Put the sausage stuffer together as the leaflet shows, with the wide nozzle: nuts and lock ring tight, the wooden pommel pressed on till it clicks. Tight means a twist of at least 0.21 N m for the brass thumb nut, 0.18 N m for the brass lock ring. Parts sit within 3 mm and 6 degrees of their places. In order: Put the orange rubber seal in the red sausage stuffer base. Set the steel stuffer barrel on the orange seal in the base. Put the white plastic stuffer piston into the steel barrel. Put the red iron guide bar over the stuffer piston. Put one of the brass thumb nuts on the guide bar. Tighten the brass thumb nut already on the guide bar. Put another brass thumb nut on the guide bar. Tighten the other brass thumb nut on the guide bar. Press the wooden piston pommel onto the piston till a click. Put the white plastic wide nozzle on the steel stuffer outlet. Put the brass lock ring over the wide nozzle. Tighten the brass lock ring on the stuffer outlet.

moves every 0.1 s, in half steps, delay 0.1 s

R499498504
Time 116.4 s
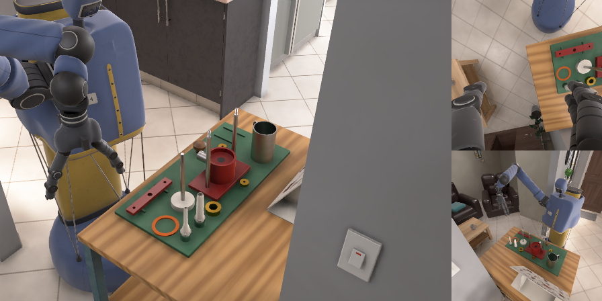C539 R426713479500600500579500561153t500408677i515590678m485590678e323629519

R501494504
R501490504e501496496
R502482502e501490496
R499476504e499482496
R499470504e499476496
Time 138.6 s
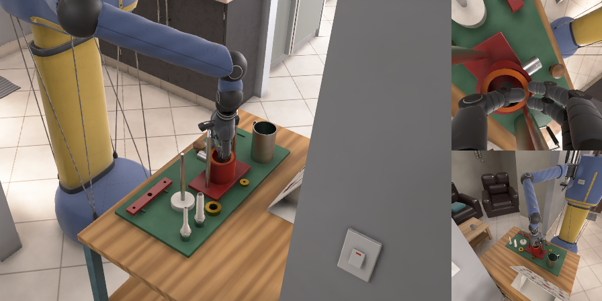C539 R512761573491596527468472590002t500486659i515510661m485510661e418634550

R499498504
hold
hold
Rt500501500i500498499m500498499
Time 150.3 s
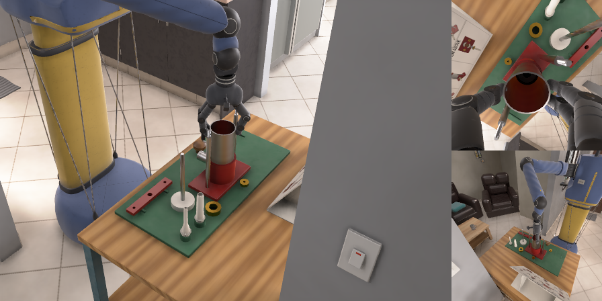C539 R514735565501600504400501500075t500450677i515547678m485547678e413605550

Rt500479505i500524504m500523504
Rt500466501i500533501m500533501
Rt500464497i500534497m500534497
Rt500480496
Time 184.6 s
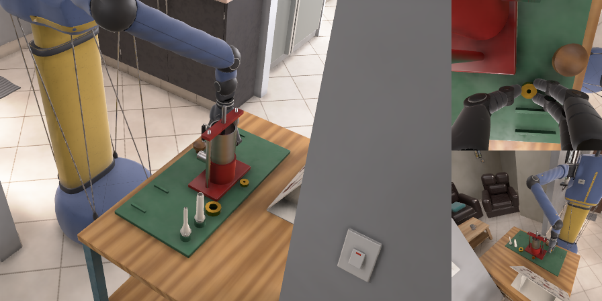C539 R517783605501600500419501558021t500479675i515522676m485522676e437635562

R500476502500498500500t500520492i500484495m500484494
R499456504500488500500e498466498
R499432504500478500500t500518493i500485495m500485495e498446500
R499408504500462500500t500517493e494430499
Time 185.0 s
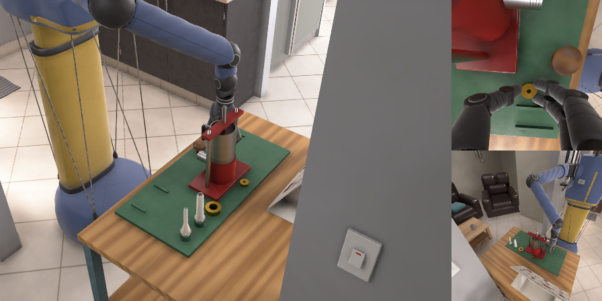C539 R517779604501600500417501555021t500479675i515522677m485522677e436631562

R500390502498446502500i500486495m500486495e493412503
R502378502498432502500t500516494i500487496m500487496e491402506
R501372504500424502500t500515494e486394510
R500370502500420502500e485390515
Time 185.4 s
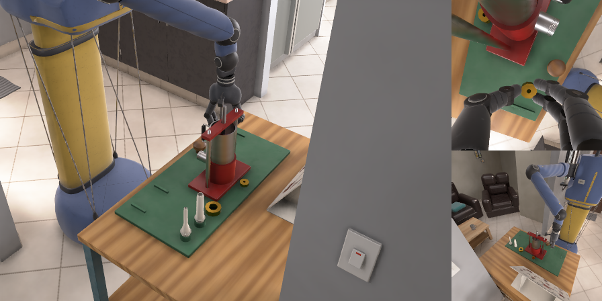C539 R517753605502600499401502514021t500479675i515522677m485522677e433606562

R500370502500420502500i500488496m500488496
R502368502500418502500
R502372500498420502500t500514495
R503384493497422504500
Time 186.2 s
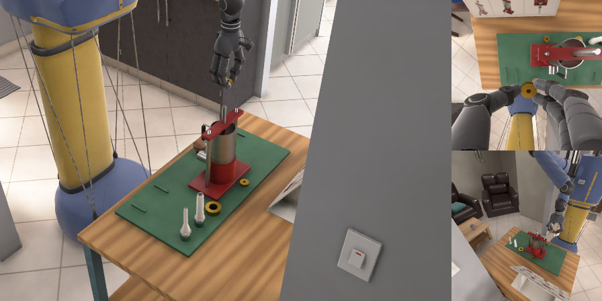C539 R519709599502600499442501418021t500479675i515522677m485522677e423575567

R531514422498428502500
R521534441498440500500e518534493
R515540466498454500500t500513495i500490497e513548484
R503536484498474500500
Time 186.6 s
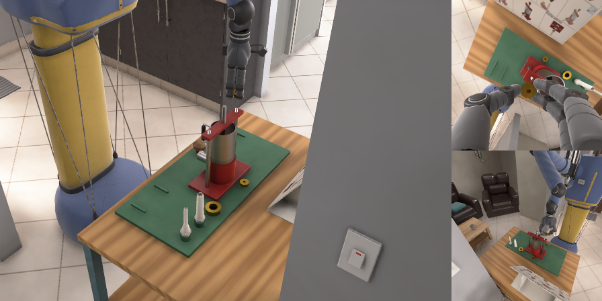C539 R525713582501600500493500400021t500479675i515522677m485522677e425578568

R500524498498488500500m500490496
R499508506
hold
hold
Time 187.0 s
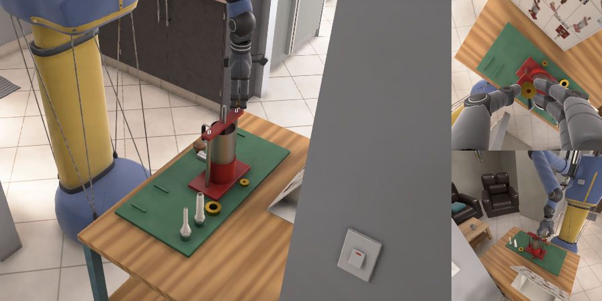C539 R525717581501600500502500400021t500479675i515522677m485522677e426580567

R500498502
hold
hold
hold
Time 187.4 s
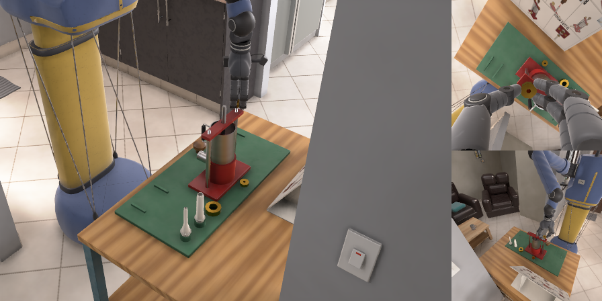C539 R525717581501600500502500400021t500479675i515522677m485522677e426580567

R499498504
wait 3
R499498504
R499502506
R497506506
R497508506
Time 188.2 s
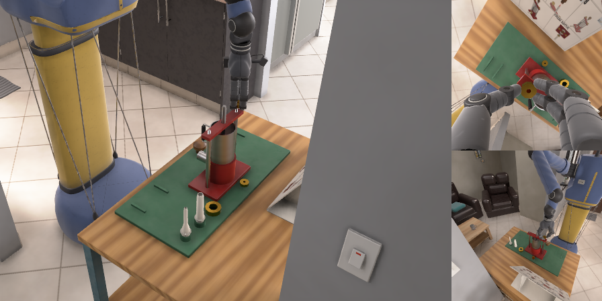C539 R525718581501600500502499400021t500479675i515522677m485522677e426581567

R499510506
R499510504
R499508504
R499504504
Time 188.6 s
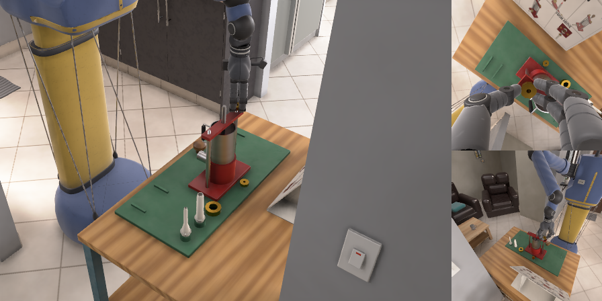C539 R525721582501600499502499400021t500479675i515522677m485522677e427583567

R499500504
hold
Ri500489497m500489497
hold
R499498504500506498500t500516493i500486495m500486495
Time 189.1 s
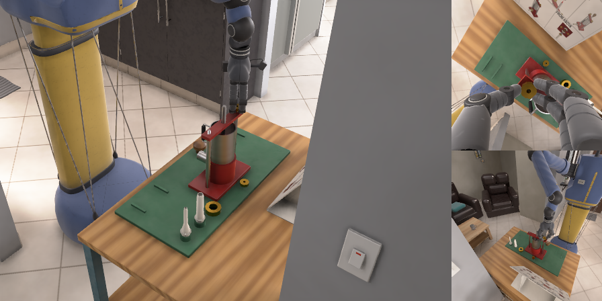C539 R525722582501600499502499400021t500479675i515522677m485522677e427583567

R502498502500542500500t500518492i500485494m500485494
R502498500500582500500t500520492i500484494m500483494
R504498501500604500500i500483494
R502498500500608500500t500521491e503542484
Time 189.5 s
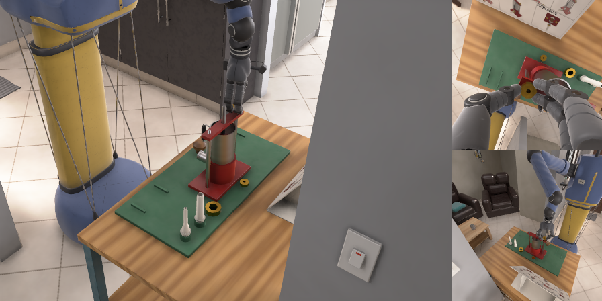C539 R525722581501600499454500411021t500479675i515521677m485522677e426588564

R502498500500608500500
R502498500500606500500
R500498500500606500500
R500496500500604500500
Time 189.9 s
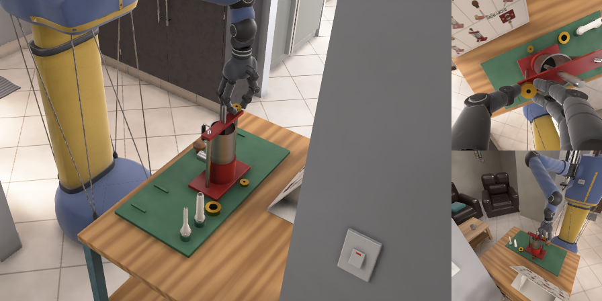C539 R526722581500600499408500461021t500479675i515521677m485521677e426594561

R498498500500602500500t500520492i500485495e502536490
R498498502500600500500
R498496502500602500500
R498496502500602500500
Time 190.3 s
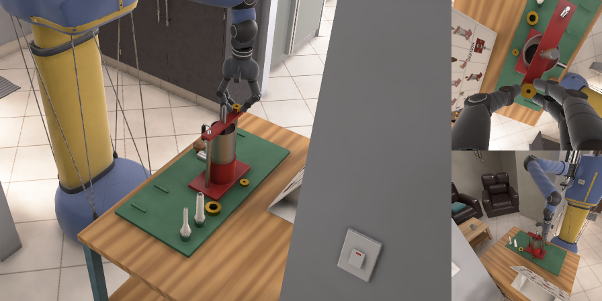C539 R526722580500600500410499543021t500479675i515521677m485521677e424603557

R498498502500602502500t500519492m500485495e500534492
R497498504500602502500
R497498504500602500500
R497496504500600500500e496532491
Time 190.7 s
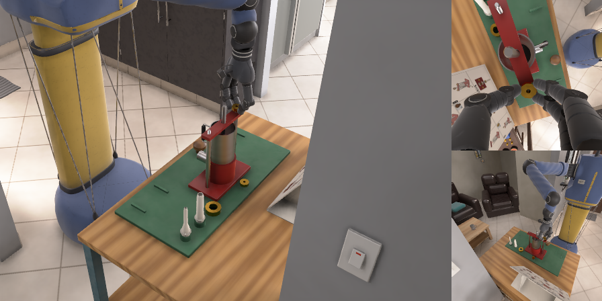C539 R525722580499600501464499593021t500478675i515521677m485521677e423610555

R497496504500598500500
R497496506500598500500i500486495m500486495
R497496506500596500500e495528493
R499496506502596500500t500518493
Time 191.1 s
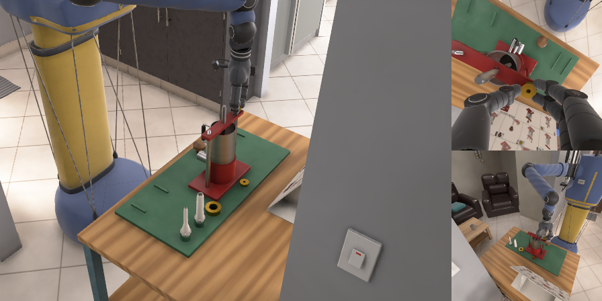C539 R525722580500600502535498594021t500478675i515521677m485521677e421615553

R499496506502598500500
R499496506500598500500e497524495
R498496508500598500500i500487496e498514498
R498496508500592500500e498494500
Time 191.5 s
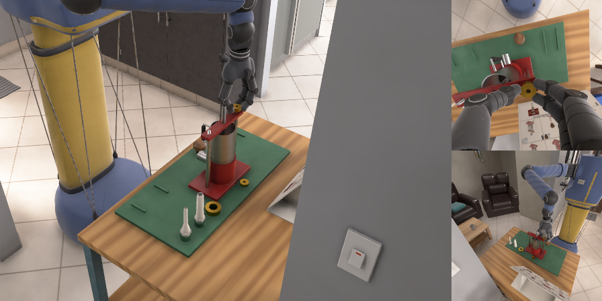C539 R524722580501600502588498548021t500478676i515521677m485521677e420619552

R501496506500588500500e500498500
R501496506500588500500
R501496506500588500500t500517494m500487496e500520498
R501496506500586498500e500500500
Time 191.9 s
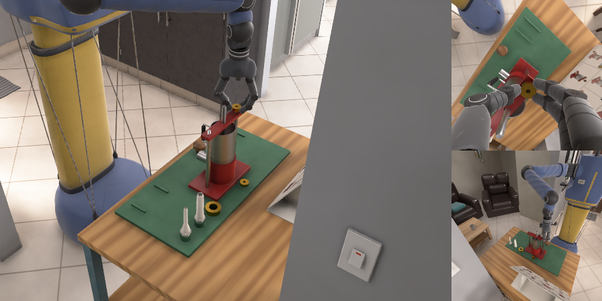C539 R524722580502600501599499485021t500478676i515521677m485521677e420620552

R501496506500588498500e502488502
R501496506500594500500i500489496m500488496
R503496505500586500500t500516494e504514501
R503496505500550500500t500515494i500490496m500489496
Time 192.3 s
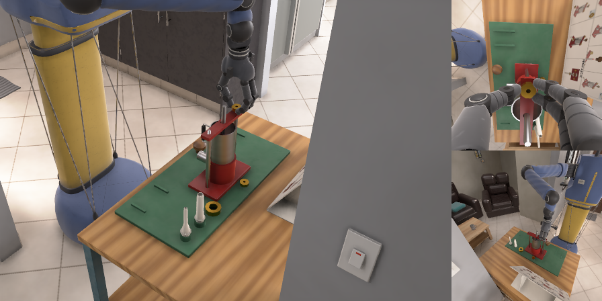C539 R524722581502600500570499428021t500478676i515521677m485521677e420620552

R501496504500516500500t500514494
hold
Rt500515494
Rt500510497i500494498m500493498
R501496504500496498500t500502500i500499500m500498500e498494500
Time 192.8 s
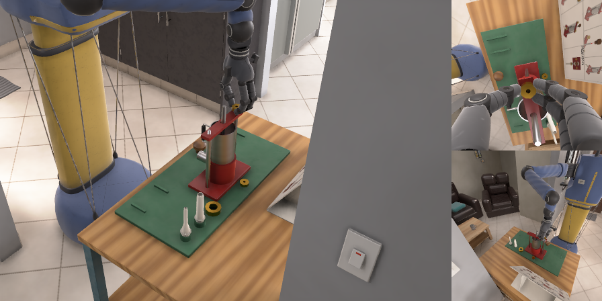C539 R524722581502600500564499423021t500478676i515521677m485521677e420620552

R501494504500490498500t500499500i500501500m500501500e500482502
R500494502500478500500t500498500i500502500m500502500e503478505
R500496502500460500500t500497500i500503500m500504500
R498498502500434500500t500496500i500505500m500505500
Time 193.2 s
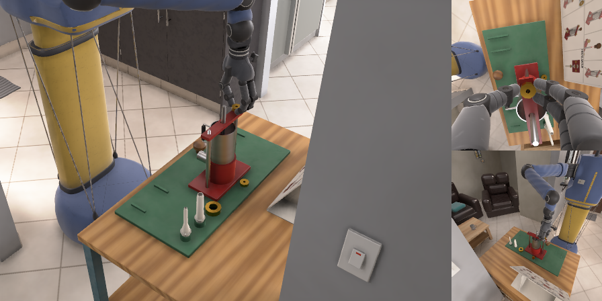C539 R525722581502600501573499431026t500475676i515523678m485523678e420615552

R498496502500414500500t500495500
R498496500498406500500i500503500m500503500
R498498500498402500500i500502500e503484505
R500498502500402500500
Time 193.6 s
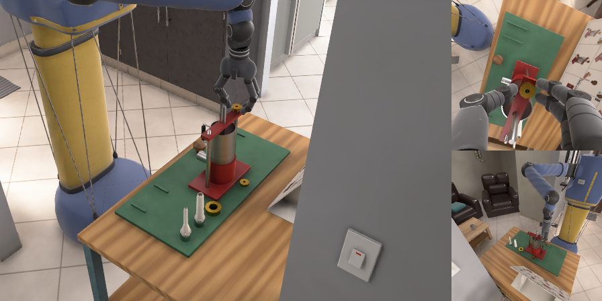C539 R524722580502600501599498487036t500470677i515528678m485528678e420612553

R502496502500402500500e508476510
R500496502500400500500
R500496502500400500500e510474512
R500496500500400500500
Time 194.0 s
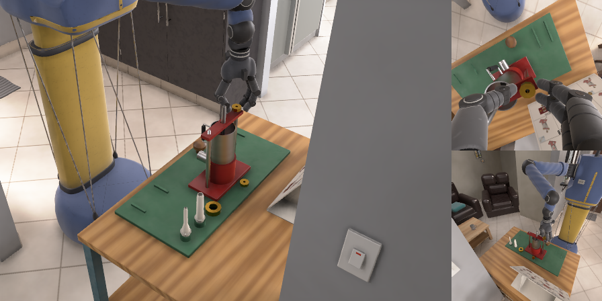C539 R525722580501600502583498556037t500470676i515529678m485528678e422606555

R502496500500400500500
R502496502500400500500e511472514
R502498502500398498500
R501496504498400498500e517470519
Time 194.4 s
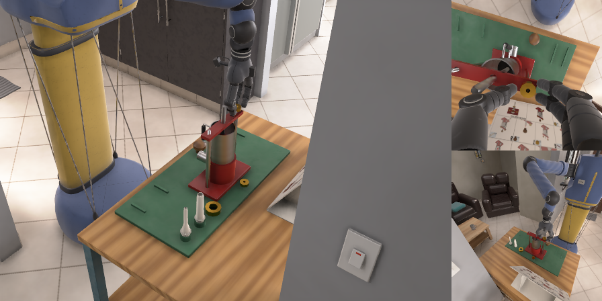C539 R525722580500600503523498597037t500470676i515529678m485529678e424600558

R499498504498398500500
R501496504498398500500
R501496504500398500500e516470521
R501496504500396500500
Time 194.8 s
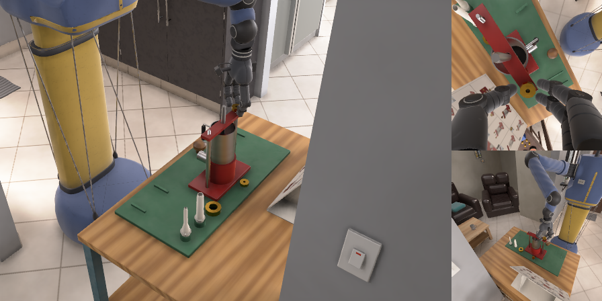C539 R525722580499600501459498591037t500470676i515529678m485529678e426594561

R501496504500394500500e516466525
R501498506500396498500
R499496506500394498500
R499496506498396500500e515464527
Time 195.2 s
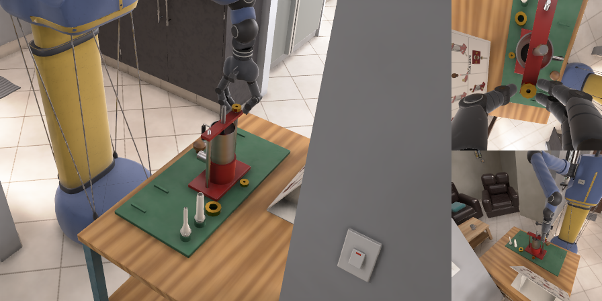C539 R526722580499600501407499536037t500470676i515529678m485529678e428586566

R499496506498394500500
R499496506500392500500
R497498506500392500500e513468529
R497496504500390498500
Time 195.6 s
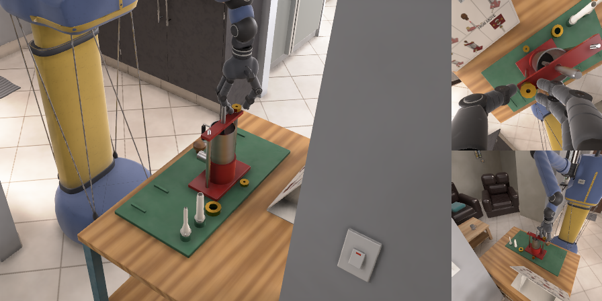C539 R526722581499600499413499450037t500470676i515529678m485529678e431575574

R497496506500394498500
R497496504500398498500e514470533
R497496504500400500500e515476529
R497496504498404500500e508492512
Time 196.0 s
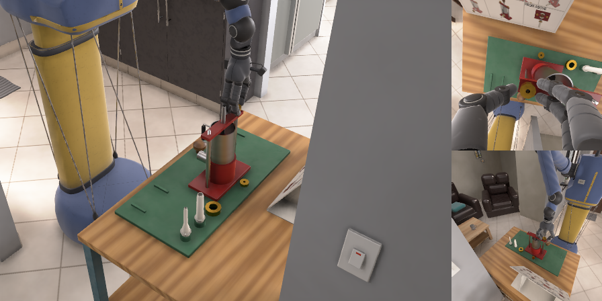C539 R525722581501600499473500404037t500470676i515529678m485529678e433568580

R496498501498404500500e500504498
R498498502500418500500e499510494
R500496502500456500500
R499496504
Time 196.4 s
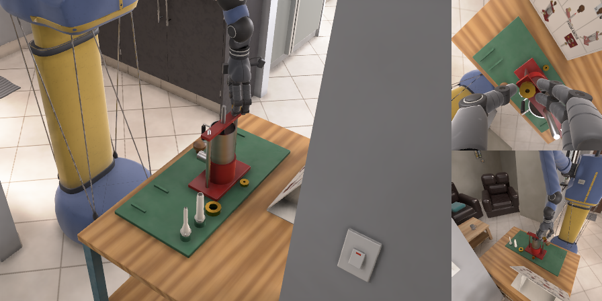C539 R525722581502600500534499406037t500470676i515529678m485529678e433567580

hold
hold
R499496504500500500500
Rt500502500i500498500m500498500
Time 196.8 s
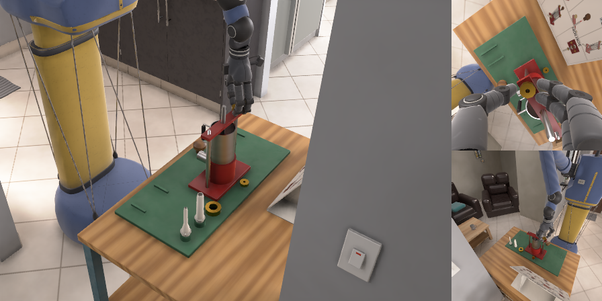C539 R525722581502600500536499407037t500470676i515529678m485529678e433567580

R500498502500502500500t500505500i500496500m500496500
R499498504500504500500i500496500e499522484
R499498504500512500500t500505500i500496500m500496500
R498498502500524500500t500505500i500496500m500496500
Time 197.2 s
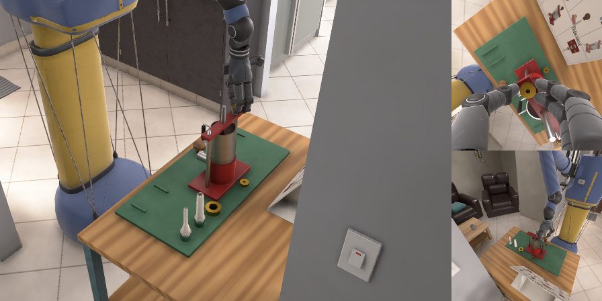C539 R525722581502600500532499405028t500475676i515525678m485525678e432569578

R501498504500554500500i500496500m500496500
R501498504500586500500t500503499i500498500m500498500
R504498503500602500500t500511496i500493498m500493498
R502498502500608500500t500518492i500488495m500488495
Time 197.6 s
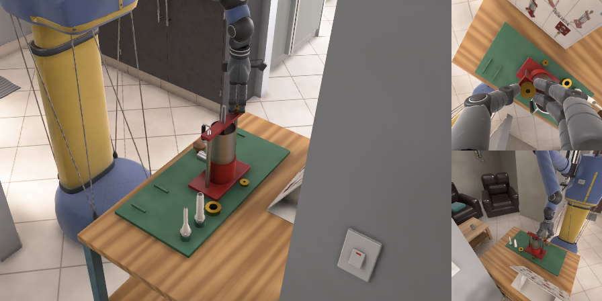C539 R525722581502600499478500403022t500477676i515522678m485521678e430575573

R502498502500608500500t500515494i500490496m500490496
R502496502500608502500t500515495i500489497m500489497e502542480
R500496502500608502500t500515495i500489497
R500496502500606500500
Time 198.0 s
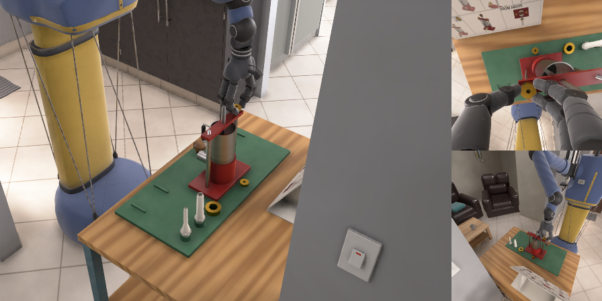C539 R526722581500600499415499448020t500479676i515521677m485521677e429583567

R500496500500608500500t500514495i500490497m500490497
R500498500500608502500t500512495i500492497m500492497e501542484
R500498502500606502500t500510496i500493498m500493498
R498498502500602500500t500509497i500494498m500494498
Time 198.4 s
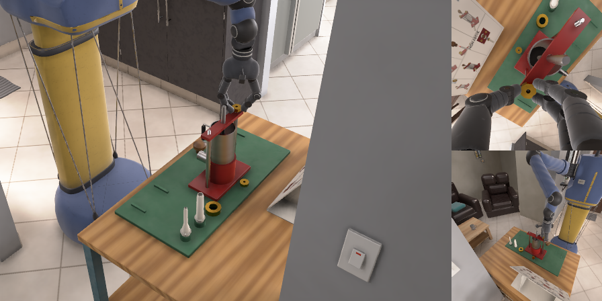C539 R526722580499600500403499524020t500479676i515521678m485521678e427592563

R498498502500602500500
R498498502500602502500t500509497i500494498e498538487
R497498504500602502500m500494498
R497498504500602502500t500508497
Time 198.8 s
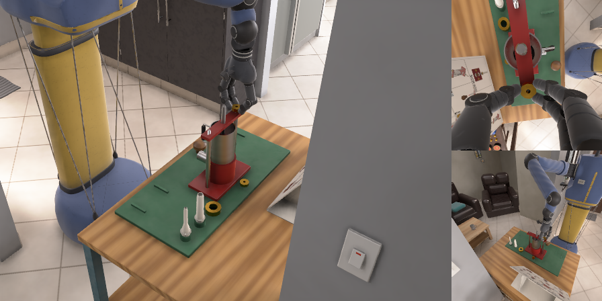C539 R525722580499600502446498584020t500478676i515521678m485521678e425599559

R497498504500600500500e493538484
R497498504500600500500
R497498506500600500500t500509497
R497498506500600502500e498534491
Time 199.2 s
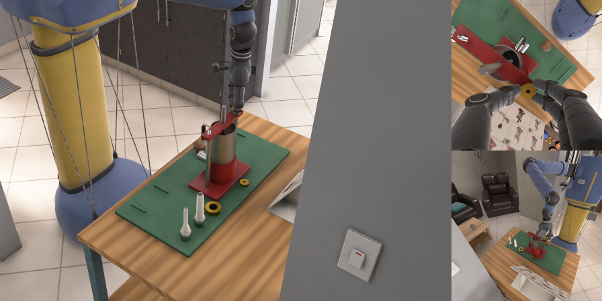C539 R525722580500600503517498599020t500478676i515521678m485521678e422607555

R499498506500598502500
R499498506500598500500
R499498506500598500500e494530491
R499498506500600500500
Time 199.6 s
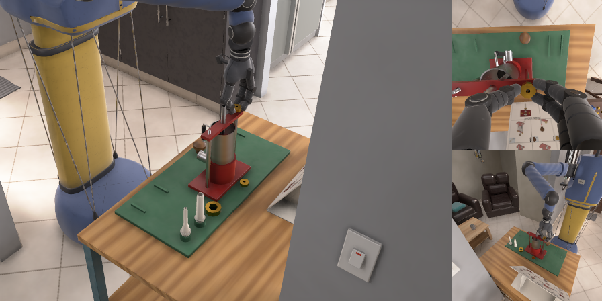C539 R524722580501600503578498563020t500478676i515521677m485521678e421612553

R499498506500600500500
R499498506500600500500e495528493
R501498506500600500500
R501498506500598500500
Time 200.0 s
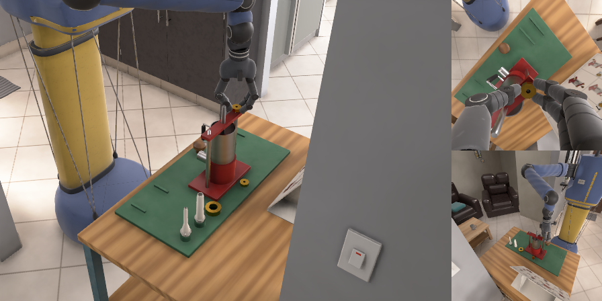C539 R524722580502600502600498494020t500478676i515521677m485521678e420618552

R501498506500598500500e502526498
R501498506500598500500
R501498504500570500500
R501498504500530500500
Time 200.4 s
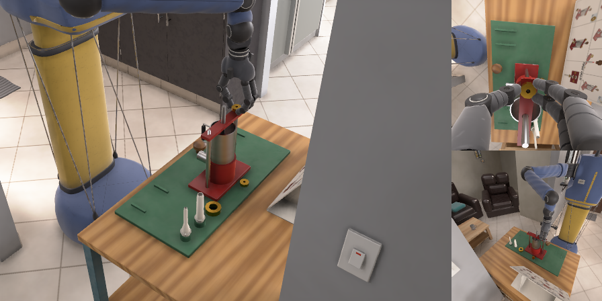C539 R524722581502600501576499435020t500478676i515521677m485521678e420622551

hold
hold
R499496504t500506498i500496499m500496499e502488502
R499496504500494500500t500501500i500499500m500499500e500478502
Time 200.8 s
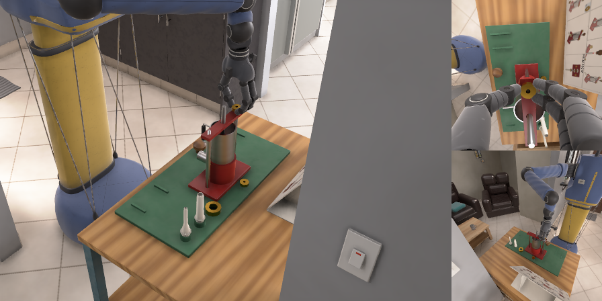C539 R524722581502600501574499433021t500478676i515521677m485521678e420621552

R499496504500482500500t500499500i500501500m500501500e503474505
R500496502500464500500t500497500i500502500m500502500e502488502
R500496502500438500500t500497500i500503500m500504500
R498496502500416500500t500494500i500506500m500506500
